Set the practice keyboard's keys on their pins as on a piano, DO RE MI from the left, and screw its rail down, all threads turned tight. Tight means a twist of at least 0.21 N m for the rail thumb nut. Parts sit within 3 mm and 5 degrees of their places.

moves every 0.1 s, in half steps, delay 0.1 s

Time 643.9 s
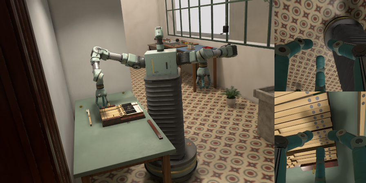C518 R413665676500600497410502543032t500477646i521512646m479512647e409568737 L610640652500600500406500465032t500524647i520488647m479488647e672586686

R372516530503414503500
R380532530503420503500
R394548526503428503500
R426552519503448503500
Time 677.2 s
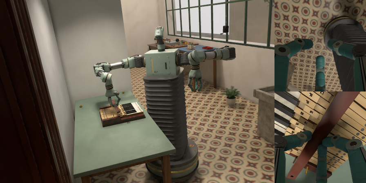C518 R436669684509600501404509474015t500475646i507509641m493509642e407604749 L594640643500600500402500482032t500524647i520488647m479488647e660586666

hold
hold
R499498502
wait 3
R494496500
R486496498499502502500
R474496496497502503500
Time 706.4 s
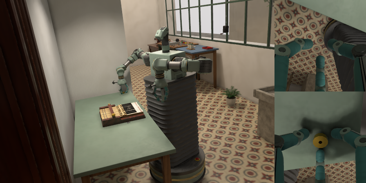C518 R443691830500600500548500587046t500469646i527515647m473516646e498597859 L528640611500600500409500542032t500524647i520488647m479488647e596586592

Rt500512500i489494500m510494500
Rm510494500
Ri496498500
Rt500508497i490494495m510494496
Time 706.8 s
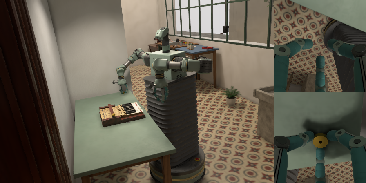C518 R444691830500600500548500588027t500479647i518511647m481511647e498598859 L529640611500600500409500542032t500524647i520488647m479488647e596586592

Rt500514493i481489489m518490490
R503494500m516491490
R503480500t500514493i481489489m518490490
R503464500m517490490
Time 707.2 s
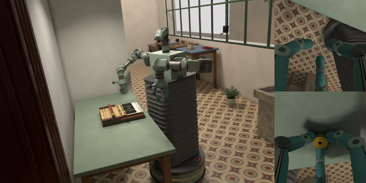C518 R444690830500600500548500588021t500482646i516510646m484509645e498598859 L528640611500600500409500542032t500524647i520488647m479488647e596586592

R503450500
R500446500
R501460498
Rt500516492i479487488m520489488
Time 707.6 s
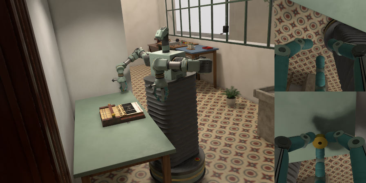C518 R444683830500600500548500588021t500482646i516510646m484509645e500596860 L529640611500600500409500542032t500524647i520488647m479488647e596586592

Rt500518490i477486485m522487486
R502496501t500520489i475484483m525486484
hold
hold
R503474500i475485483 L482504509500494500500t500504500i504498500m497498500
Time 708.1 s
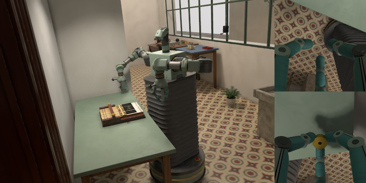C518 R444682830500600500548500588020t500482645i516509645m484509645e501595860 L528640611500600500409500542032t500524647i520488647m479488647e596586592

R501448498e510490501 L458510519500482500500
R499414489500488500500e514482502 L425518533500448500500
R496398473500474500500 L403524543500410500500
R489410438500450500500 L389526550500380500500
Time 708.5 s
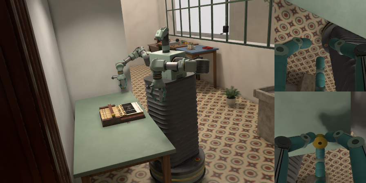C518 R444676830500600500548500588020t500482645i516509645m484509645e503593860 L523641613500600500406500533038t500527647i524486647m477486647e589586591

R483438402500432500500 L385528552499364502500
R478468374500418500500 L386528550499358502500
R475484363500412500500 L386528550500356503500
R474494360500410500500 L388526549500356503500
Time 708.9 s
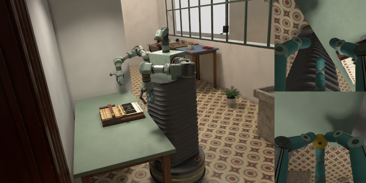C518 R441664817500600500517500599020t500482645i516509645m484509645e496590858 L504646621501600500407501464039t500528647i524486647m476486647e567589591

R476496359500410500500 L389526550500356503500
R477498360500410500500 L389526550499356502500
R477496360500410500500 L389528550500354500500
R476496359498410499500 L389528550499354502500
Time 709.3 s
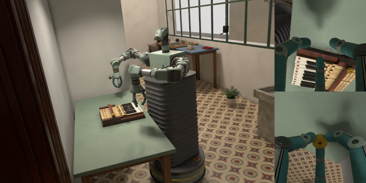C518 R436664794500600501466499594020t500482645i516509645m484509645e477595851 L485650629500600500461500408039t500528647i524486647m476486647e547596596

R476496359497410500500 L388526549500354503500
R476496359497410500500e385556395 L389526550500356503500
R476496359499410502500e391544384 L389526550500356503500
R476496359499410502500 L389528550500356500500
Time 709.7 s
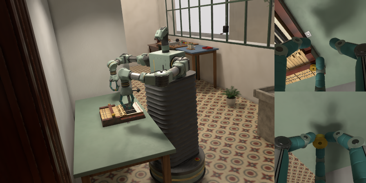C518 R432664771500600500425500566020t500482645i516509645m484509645e458605837 L466655637500600500540500408039t500528647i524486647m476486647e529603605

R476496359499410502500i475486484m524485484 L390526549500360500500
R476496359499410502500 L395528547499378502500
R477496360500410500500 L406528543499404502500
R476496359500410503500 L428524533499438502500
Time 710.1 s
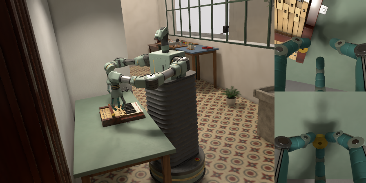C518 R427664748500600500402501520020t500482645i515509645m484509645e442609817 L448660645501600500593499463039t500528647i524486647m476486647e513610620

R476496362500414503500 L452520522
R478500371499430502500 L478512510500488503500
R482504385500450500500 L493504505
R487508416500472500500
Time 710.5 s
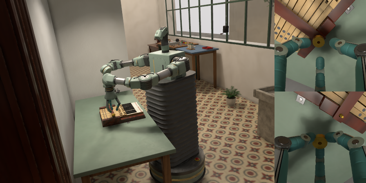C518 R423664726500600500404500473020t500482645i515510645m484509645e433609795 L437664650501600500599499490039t500528647i524486647m476486647e505612631

R493510444499486502500
R498508475
R501504490
hold
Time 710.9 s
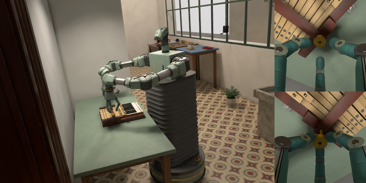C518 R421666714500600500408500461020t500482645i515510645m484509645e431609784 L437664650500600500600500490039t500528647i524486647m476486647e505612631

hold
hold
Ri477485484m524486484
hold
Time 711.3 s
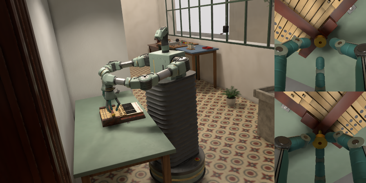C518 R421666714500600499408500461020t500482645i515510645m484509645e431609784 L437664650500600500599500490039t500528647i524486647m476486647e505612631

L504498498
R504496501 L505498497
L507498495
hold
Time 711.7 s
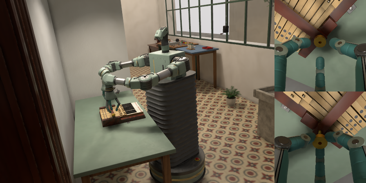C518 R421666714500600499408500461020t500482645i516509645m484509645e431610784 L437664650500600500600500490039t500528647i524486647m476486647e505612631

R504496498
hold
hold
R502506501 L503502500
R499516502 L502510501
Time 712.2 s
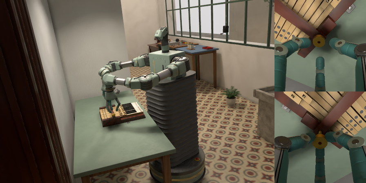C518 R421666714500600499408500461020t500482645i516509645m484509645e431609784 L437665649500600500599500490039t500528647i524486647m476486647e506612630

R499524502 L502520501
R499526502 L502528501
R502520501 L502532501
R503514500 L502530501
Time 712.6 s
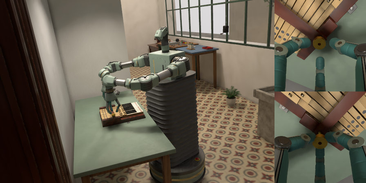C518 R421669714500600499408500461020t500482645i516509645m484509645e431611784 L437667649500600500600500490039t500528647i524486647m476486647e505614631

R503508500 L504524501
L504516501
R503502500 L503508500
hold
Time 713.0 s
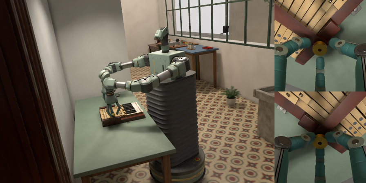C518 R420672714500600499408500461020t500482645i516509645m484509645e431613784 L437672650500600500599500490039t500528647i524486647m476486647e506617631

L503500500
Lt500495500i496503500m504502500
Lt500492500i493504500m507504500
Lt500492497i490506496m510506496
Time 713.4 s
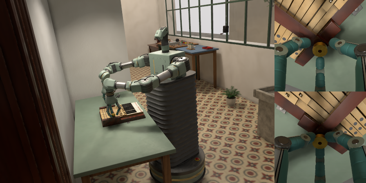C518 R420672714500600499408500461020t500482645i516509645m484509645e431613784 L437673650500600500599500490038t500527647i524486647m477486647e506618632

Lt500497500i497502500m502502500
Lt500497500i497501500m501501500
Lt500489496i486508493m514508493
Lt500480490i475514484m525514484
Lt500482490i478513485m523513485
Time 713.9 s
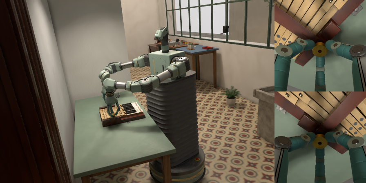C518 R420672714500600499408500461020t500482645i516509645m484509645e431613784 L437673650500600500599500490023t500519646i517490646m482490646e506618632

Lt500485492i480512487m521512488
Lt500486493i480511488m519511489
hold
Li481511488m519510489
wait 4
L504494501
hold
hold
R503498500
R503500500t500521488i476486485
R503502500
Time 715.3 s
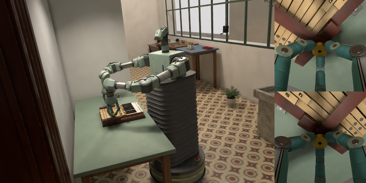C518 R420672714500600499408500461020t500482645i516509645m484509645e431613784 L437673649500600500599500490021t500518645i516491645m484491645e506618632

R503504500
R503504500 Li481511489
R503504500
hold
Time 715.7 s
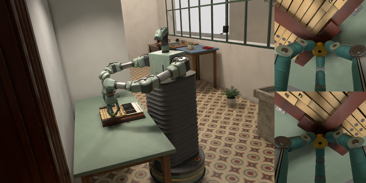C518 R421673714500600499408500461020t500482645i516509646m484509645e431613784 L437673649500600500599500490021t500518645i516491645m484491645e506618632

Li480512488m520510489
Lt500483491i477513485m523512486
Lt500481490i475514483m526513484
Lt500480489i474515482m527514482
hold
R502500501502524501500 L504494501500524500500t500481489m526514483
R502500501500568500500e502524491 L504494501500570500500
R502500501500612500500 L504494501500614500500
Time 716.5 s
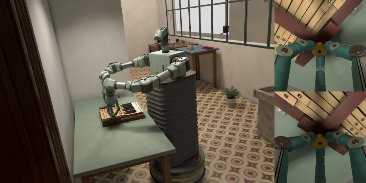C518 R421673714500600500406500466020t500482645i516509646m484509645e431614784 L437673649500600500599500484020t500517645i516490645m483491645e506618632

R502500501500638500500 L503494500500640500500
R502500501500648500500 L504494501500648500500i476517482m528512482
R502500501500650500500i475486484m524485483e506538490 L504494501500652500500
R502500501500650500500 L504494501500652500500
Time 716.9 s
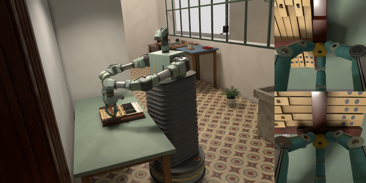C518 R421673714500600500407500537020t500482645i516509646m484509645e432618784 L437673649500600500562500422020t500517645i515490645m483492645e505614631

R502500501500650500500 L504494501500652500500m529510482
R503498503500650500500e504520493 L504494501500652500500
R503498503500650500500e501508493 L506494502500652500500
R504498501500650500500e500502494 L506494502500652500500
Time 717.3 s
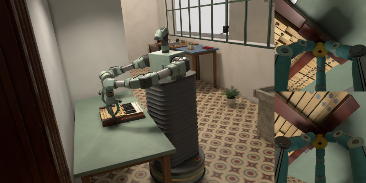C518 R420673714500600500465500594020t500482645i516509646m484509645e433623783 L437673649500600500482500402020t500518645i515491645m483492645e505610630

R504498501500650500500e499502492 L506494502500652500500t500480489i475517482m530511482
R504498501500648500500e499502492 L506494502500652500500
R504498501500648500500e499502492 L507494501500652500500
R504498501500648500500e500502494 L507494501500652500500
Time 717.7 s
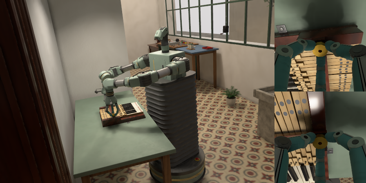C518 R420674714500600500546500589020t500482645i516509646m484509645e433623784 L437673650500600500414500448020t500518645i516492645m484492645e505606630

R504498501500650500500e500500494 L506494500500652500500m528510482
R506498500500650500500e500500494 L506494500500652500500i474515482m527509483
R506498500500650500500 L506494500500652500500
R506498500500648500500e501508493 L506494500500652500500
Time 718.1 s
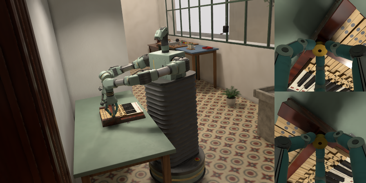C518 R421674714500600500597500525020t500482645i516509646m484509645e433623784 L437673650500600500405500530020t500518645i517492646m485491645e505603630

R504498498500648500500e499504492 L506494500500652500500t500480489i474514482m525510484
R504498498500648500500e498498493 L506494500500654500500
R504498498500648500500e500502494 L504494498500652500500
R504498498500650500500e500502494 L504494498500652500500
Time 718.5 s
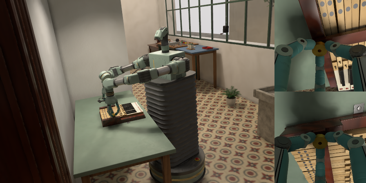C518 R421674714500600500584500446020t500482645i516509646m484509645e433624783 L437673650500600500460500592020t500518645i517492646m485491645e504601631

R504498498500650500500e500502494 L504494498500652500500
R503498500500650500500e500502494 L504494498500652500500
R501498498500648500500e501508493 L503494500500652500500
R501498498500624500500 L503494500500626500500
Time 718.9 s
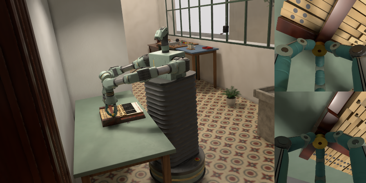C518 R421674714500600500516500401020t500482645i516509646m484509645e433624783 L437673650500600500542500591020t500518645i517492646m485491645e504599631

R501498498500580500500 L504494501500580500500
L504494501500538500500t500483491i475513484m522510486
Ri475484483m524484483 Lt500485492i477512485m521509487
R503498500499502502500 Lt500488494i481510488m517507490
